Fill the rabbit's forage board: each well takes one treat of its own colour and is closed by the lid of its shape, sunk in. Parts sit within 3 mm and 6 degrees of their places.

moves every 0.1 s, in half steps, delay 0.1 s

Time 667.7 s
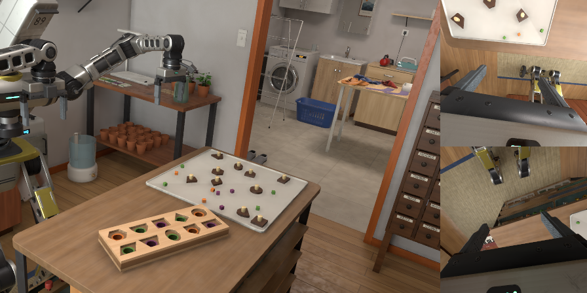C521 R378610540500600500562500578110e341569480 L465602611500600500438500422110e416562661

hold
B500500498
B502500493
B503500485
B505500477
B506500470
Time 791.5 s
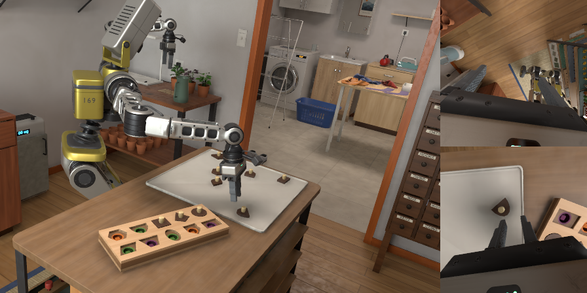C521 R536654533517598494465501406030e451597532 L442602786500600500537500407110e374562768

R536524519501500506500
R517518507
R504510501500500500500
hold
hold
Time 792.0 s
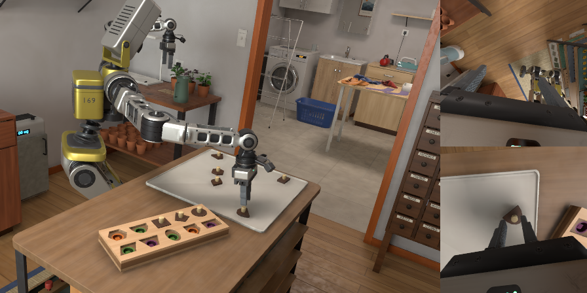C521 R543658537513599495465500406030e463602537 L442602786500600500537500407110e374562768

hold
hold
R500510500
R500522500
R500532500
R500534500
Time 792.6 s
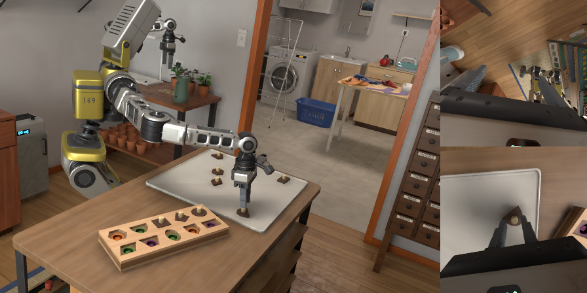C521 R543661537513599495465500406030e463602537 L442602786500600500537500407110e374562768

R498528499
R498516499
R500506500
hold
R500500500
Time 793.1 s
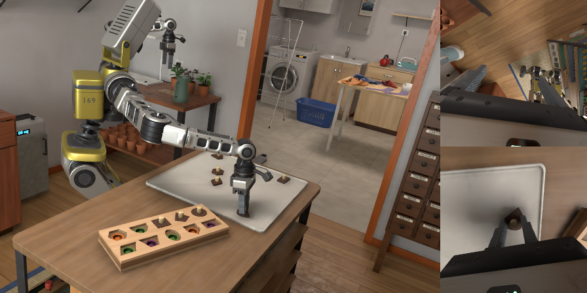C521 R543667537513599495465500406030e464603537 L442602786500600500537500407110e374562768

hold
R500500500500500500470
hold
hold
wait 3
R500482500
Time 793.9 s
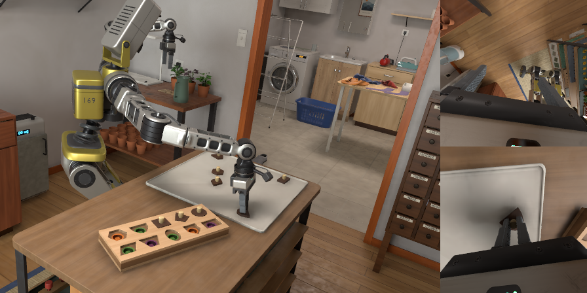C521 R543667537513599495465500406014e464603537 L442602786500600500537500407110e374562768

R500462500
R497444498500498500500
R491438496500492500500
R473446483500478500500
R450460466500460500500
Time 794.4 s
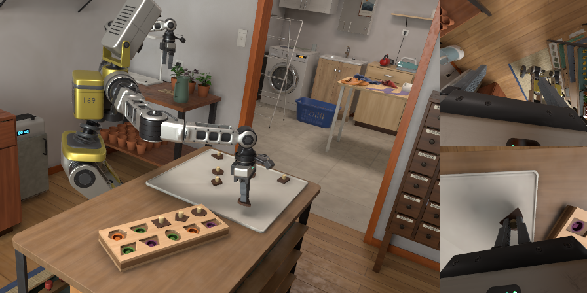C521 R541654536514599496469500405014e462601536 L442602786500600500537500407110e374562768

R425478450500440500500
R406492439500426500500e406476466
R397498434500418500500e406480473
R395500433502416501500e411482482
R394500432500416503500e418486490
